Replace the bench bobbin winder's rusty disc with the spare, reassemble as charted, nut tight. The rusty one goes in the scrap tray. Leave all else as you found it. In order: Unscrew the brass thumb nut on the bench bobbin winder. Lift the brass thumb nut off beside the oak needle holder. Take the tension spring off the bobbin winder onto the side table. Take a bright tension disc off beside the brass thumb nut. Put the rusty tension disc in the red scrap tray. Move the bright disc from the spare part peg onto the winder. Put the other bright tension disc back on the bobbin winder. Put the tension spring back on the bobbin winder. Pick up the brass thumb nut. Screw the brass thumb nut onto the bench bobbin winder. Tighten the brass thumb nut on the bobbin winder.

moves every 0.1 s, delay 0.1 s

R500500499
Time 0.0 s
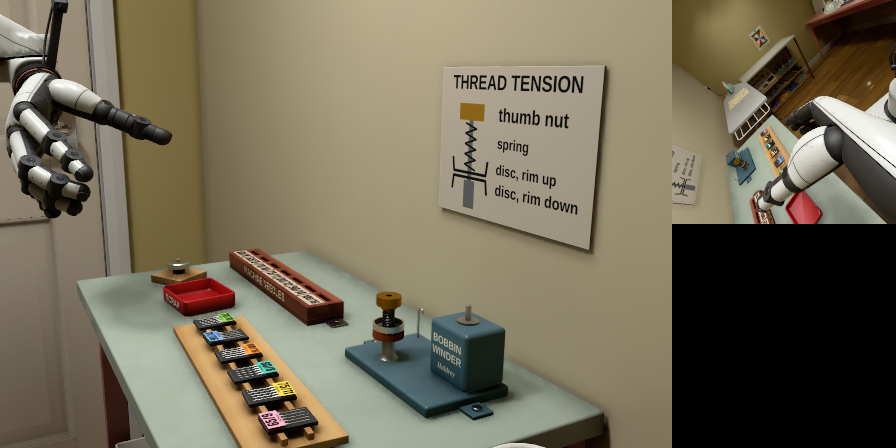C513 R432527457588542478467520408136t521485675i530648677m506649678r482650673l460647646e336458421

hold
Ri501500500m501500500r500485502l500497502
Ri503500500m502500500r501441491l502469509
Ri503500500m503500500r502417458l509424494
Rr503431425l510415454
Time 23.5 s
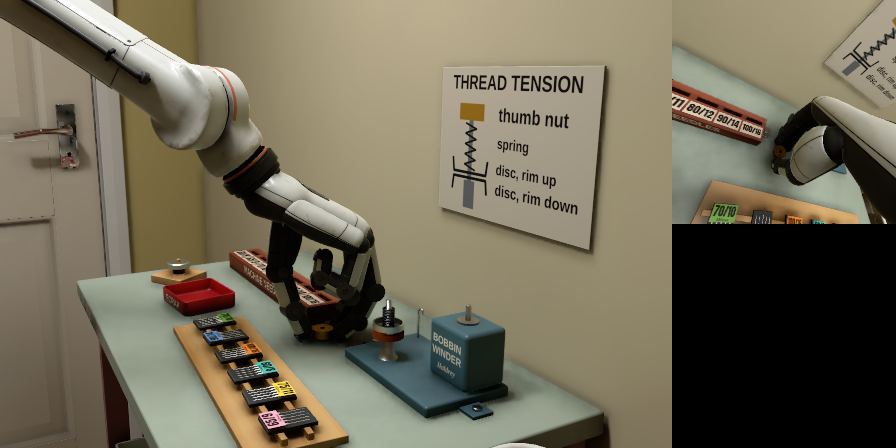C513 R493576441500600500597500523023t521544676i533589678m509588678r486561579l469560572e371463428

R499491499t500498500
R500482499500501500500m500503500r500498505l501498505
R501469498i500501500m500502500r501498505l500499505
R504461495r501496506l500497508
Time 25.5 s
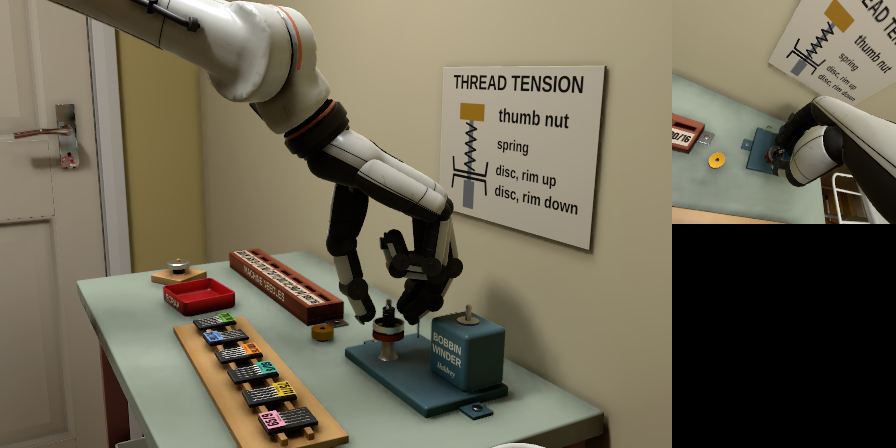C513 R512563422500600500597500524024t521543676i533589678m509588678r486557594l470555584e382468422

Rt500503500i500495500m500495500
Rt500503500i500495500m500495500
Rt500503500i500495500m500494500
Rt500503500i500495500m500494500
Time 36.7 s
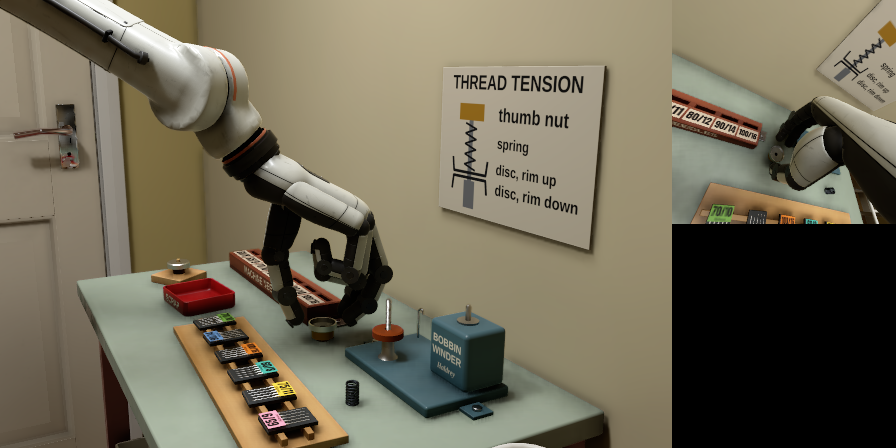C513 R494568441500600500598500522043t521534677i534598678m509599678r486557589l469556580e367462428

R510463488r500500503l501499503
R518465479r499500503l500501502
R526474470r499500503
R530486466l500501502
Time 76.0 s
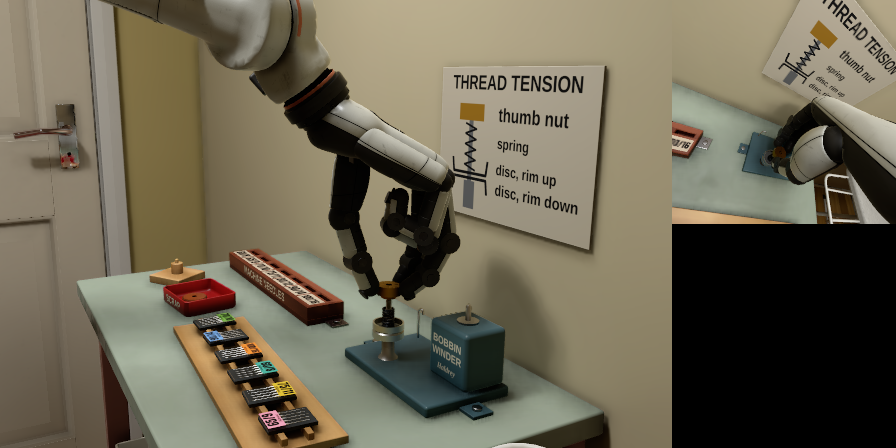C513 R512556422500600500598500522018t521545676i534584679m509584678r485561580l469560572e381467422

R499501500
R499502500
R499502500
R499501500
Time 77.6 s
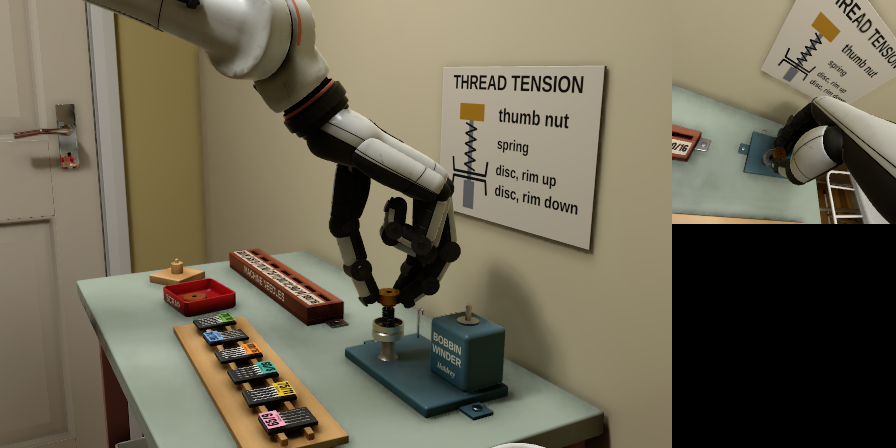C513 R512558422500600500599500512018t521545676i533584678m509584678r485561580l469560572e380467423

R499500500500522500500
R499500500499522500500
R499500500499520500500
R499499500499515500500
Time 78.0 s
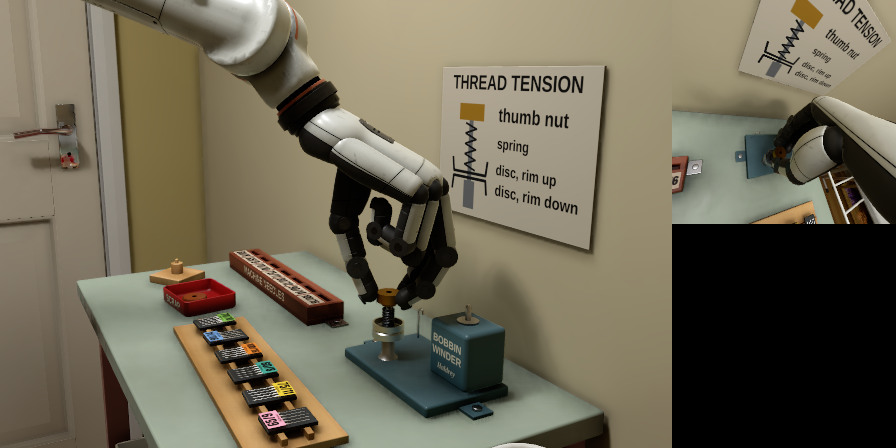C513 R512558422500600501598500481018t521545676i533584678m509584678r485561580l469560572e378466426

R499498500499508500500
R499497500
hold
R499497500500500500500
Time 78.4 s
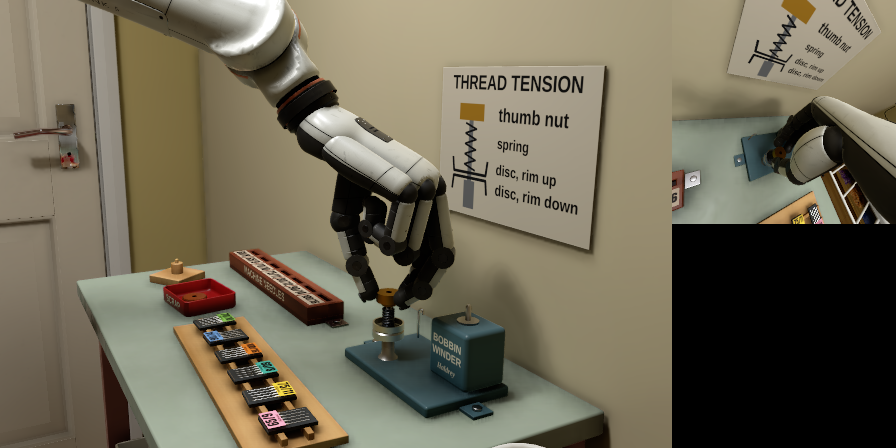C513 R512558422500600500597500474018t521545676i534584678m509584678r485561580l469560572e378466427

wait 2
R499498500500499500500t501507499i499496499m500497499
Rt500502500i500499500m500499500
R499498500500499500500t500499500i500501500m500501500
R498498500t500499500i500501500m500502500
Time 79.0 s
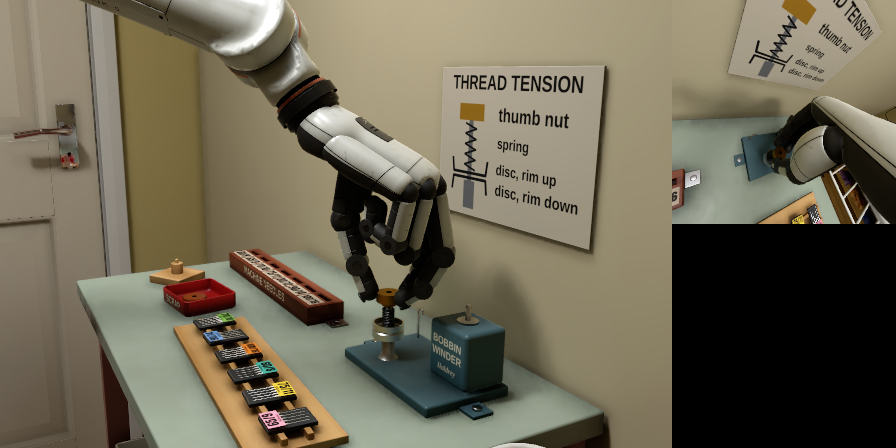C513 R512558422500600500597500475019t521544677i534585679m509585679r485561580l469560572e378466427

R495501500500499500500t500498499i500502499m500502499
R490504499500498500500t500498500i500503500m500502500
R484504487500496500500t500493500i500509500m500508500r500499502l500499502
R479502477500496500500t501495500i499507499m500508499r500499505l501497507
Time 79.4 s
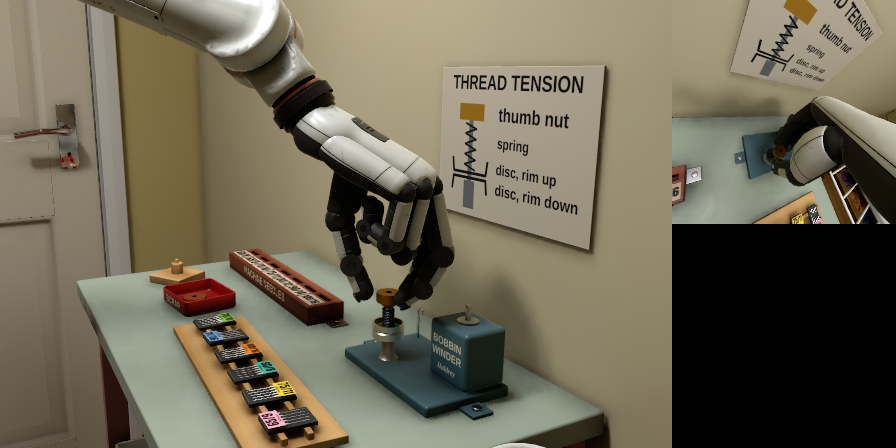C513 R510558422501600500597499478028t521542676i535592679m509590679r485561580l469560572e375465426

R475502481500496501500t501498500m500506499r500498505l501498505
R474501497500495501500i498495497m500501499r500498509l501498507
R480500517500495501500i499493498m500499500l501499506
R489500531500495501500i500495499r500501505l501499505
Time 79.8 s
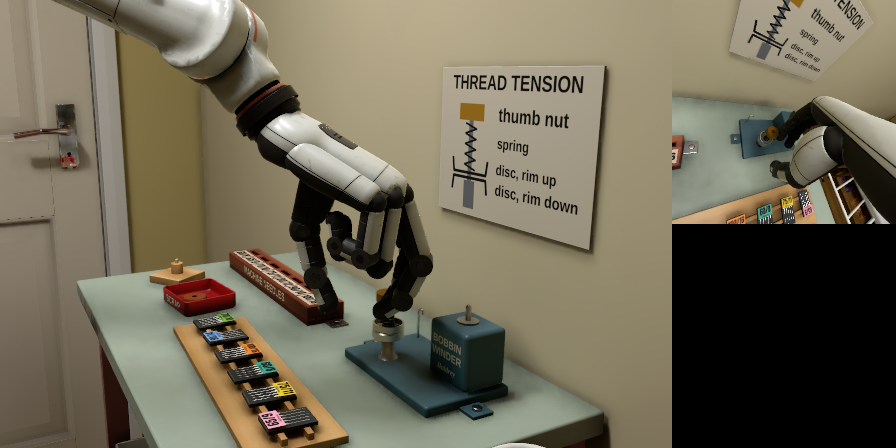C513 R500559416501600500599499484037t521538677i532598677m509595678r486558588l469556580e367462426

R502499539501495500500i501498500r500500503
R512501535500495500500i502501501l501500502
R520502523500494501500i501501501
R523503504501494501500m501509503r500499501
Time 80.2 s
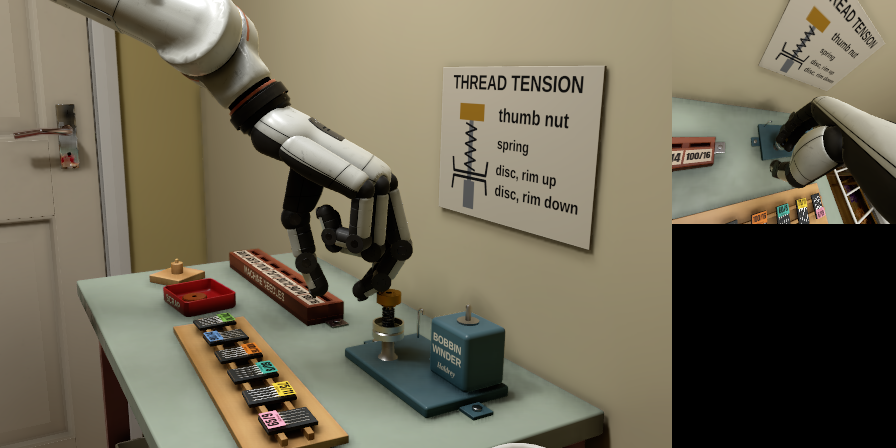C513 R502558430501600499600499490031t521538677i533593677m508588676r486558593l470556584e371463428

R519502482501494501500m501509503r500499501
R512500466501495500500m501506502
R501500457501496499500
R490500462501496499500m499497500
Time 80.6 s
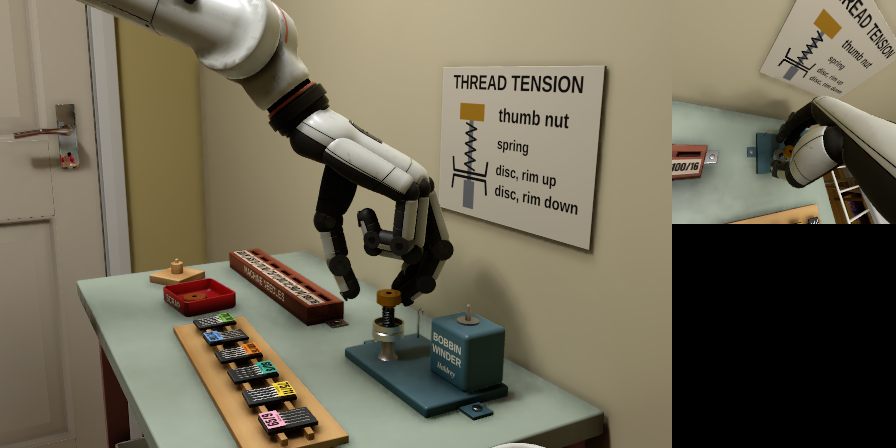C513 R509559422500600500600500499037t521539677i534595678m510599679r486557594l470556585e376465424

R481499476500496500500m499496499
R475500492500496500500i499492499
R477500513500495500500i499490499
R483500528499495500500i500494499
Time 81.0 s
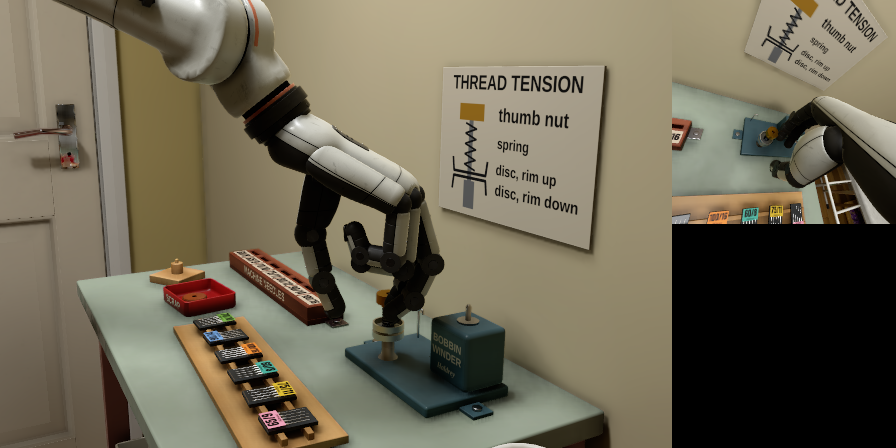C513 R502559414501600500600499505036t521538677i533596678m509595678r486557594l470556585e370463423

R494500538500495501500
R504500536500495501500i501502500
R514502527500494501500i500503500
R521503510500494501500m501509503
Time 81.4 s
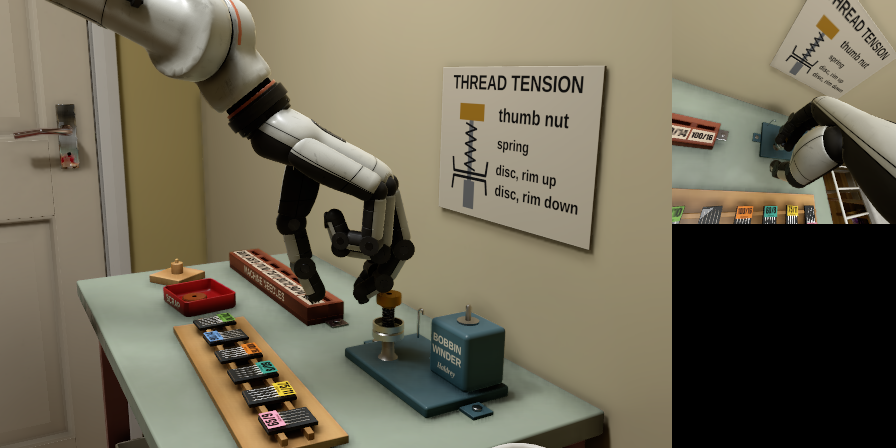C513 R500558428501600500599499511030t522539677i533592677m508589676r486557594l470556585e370463426

R523502486501495501500m501508503
R519500469501495500500
R509499459501495499500
R498500461501496499500m499497499
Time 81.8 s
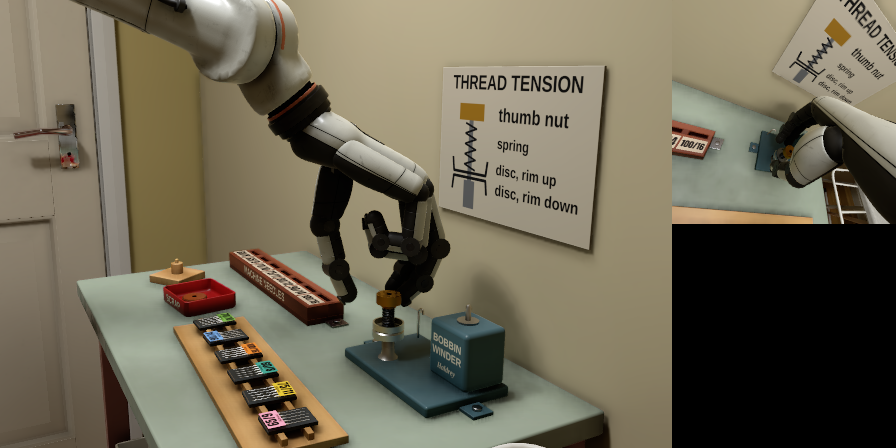C513 R509559422500600499598500520037t522539677i533594678m510599680r486557594l470556585e379467422

R486500472m499497499
R477500488i499491499
R474499510i500490499m500498499
R478500526
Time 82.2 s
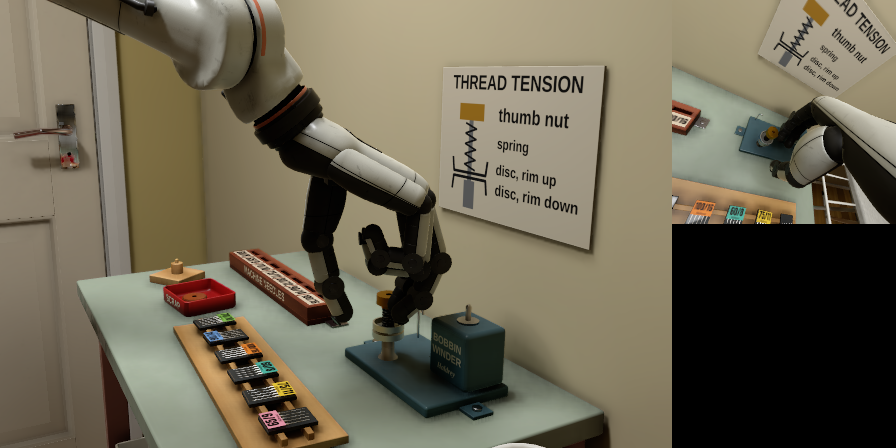C513 R504559412501600500598499522036t521538677i533596678m509596678r486557594l470556585e373464421

R488500539500499501500
R499500539i501502500
R511502530i500503500
R521503512m501508503
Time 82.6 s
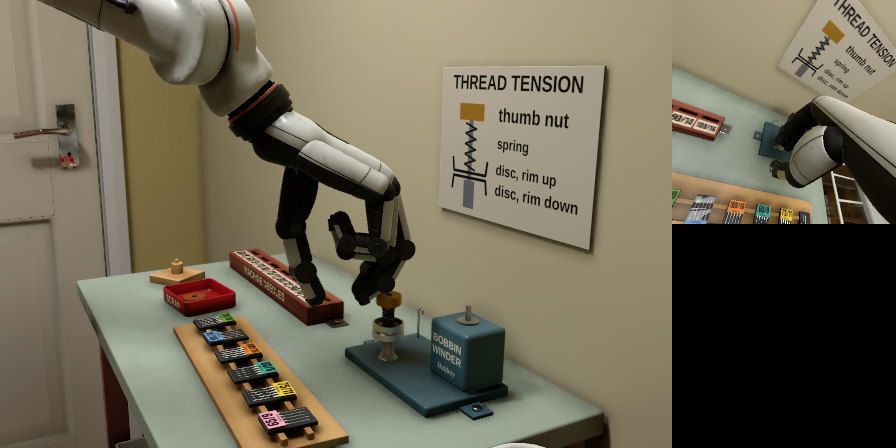C513 R500559427501600500598499522031t522538677i534592678m509590676r486557594l470556585e371463425

R524502489m500506502
R521500472i500501500m500505502
R511499460
R498499462m499497499
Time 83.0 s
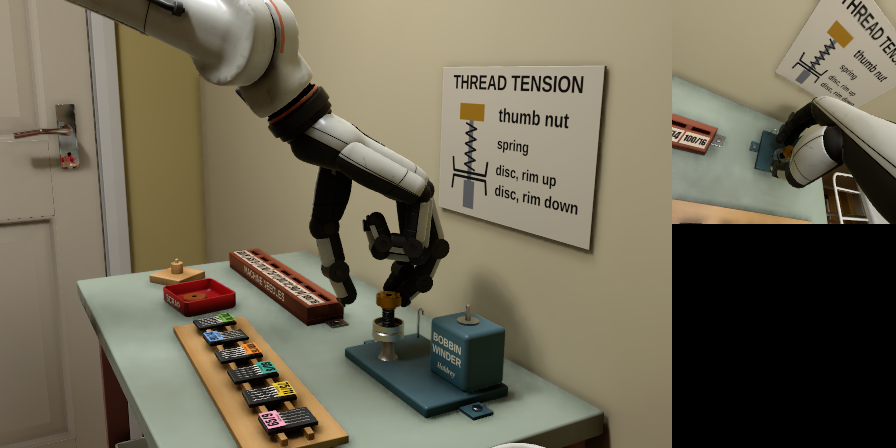C513 R509560422500600500597500523037t522539677i534595678m509599679r486557594l470556585e379467422

R486499473m500497499
R476501488i499491499m500497499
R474500509i499489498
R479500527i500493499
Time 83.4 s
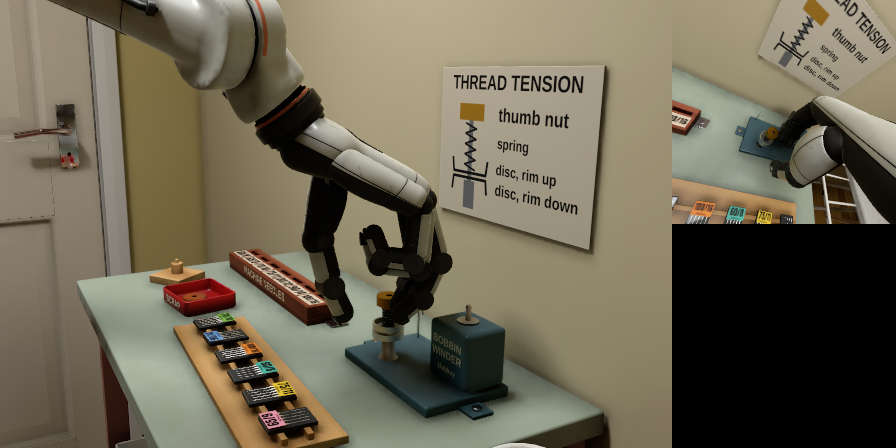C513 R504560412501600500598499522037t522538677i533597678m509596678r486557594l470556585e373464421

R486500539m500499500
R493501540i501502501
R503502537i500503501m501505502
R512503527m501506502
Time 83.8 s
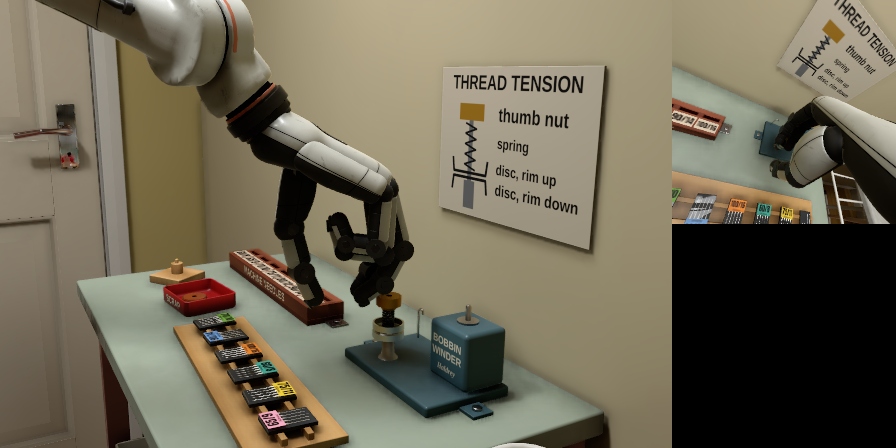C513 R499559428501600500598499522032t522539677i534591678m509592677r486557594l470556585e370463425

R519500508i500502500m500501500
R521499490
R517498475
R510499465
